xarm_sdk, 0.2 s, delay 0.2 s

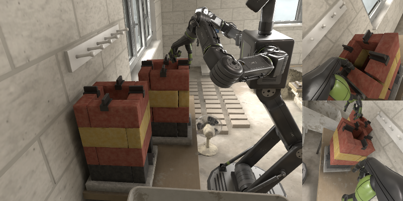R 355 -301 462, 0 0 -100, 58 81 0, 44, tips 15 6 125, 15 87 125, 6 44 74, -10 40 66, -21 39 59. L 432 123 486, 0 -1 -100, -86 51 -1, 71, tips 14 -4 124, 24 -89 125, 6 -89 125, -10 -41 66, -21 -39 60. Base. Camera 414 1215 813, 15 -88 -44, -99 -13 -7
right.set_servo_cartesian([354.7, -300.7, 462.5, -180.0, 0.0, 144.5])
right.set_gripper_position(390)
right.move_thumb(15.1, 6.2, 124.7)
right.move_index(15.3, 86.7, 125.5)
right.move_middle(6.2, 43.8, 74.4)
right.move_ring(-9.9, 39.8, 66.0)
right.move_little(-21.4, 38.8, 59.2)
left.set_servo_cartesian([432.2, 122.6, 485.7, -179.5, -0.3, -120.4])
left.set_gripper_position(624)
left.move_thumb(14.5, -3.7, 123.8)
left.move_index(23.9, -89.0, 125.4)
left.move_middle(6.1, -89.4, 125.2)
left.move_ring(-9.9, -40.5, 65.6)
left.move_little(-21.4, -38.6, 59.9)
base.move(0.0, 0.0, 0.0)

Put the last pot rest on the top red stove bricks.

right.set_servo_cartesian([354.6, -300.4, 462.5, -179.9, 0.0, 144.5])
right.set_gripper_position(393)
right.move_thumb(15.3, 5.6, 124.8)
right.move_index(15.2, 87.5, 125.5)
right.move_middle(6.2, 43.8, 74.6)
right.move_ring(-10.0, 40.0, 65.5)
right.move_little(-21.2, 38.7, 59.1)
left.set_servo_cartesian([391.8, 215.8, 472.8, -179.9, -0.3, -136.4])
left.set_gripper_position(623)
left.move_thumb(14.5, -3.8, 123.9)
left.move_index(23.9, -89.2, 125.3)
left.move_middle(6.0, -89.2, 125.2)
left.move_ring(-9.9, -40.6, 65.2)
left.move_little(-21.1, -38.6, 60.0)
base.move(0.1, 0.1, 0.0)
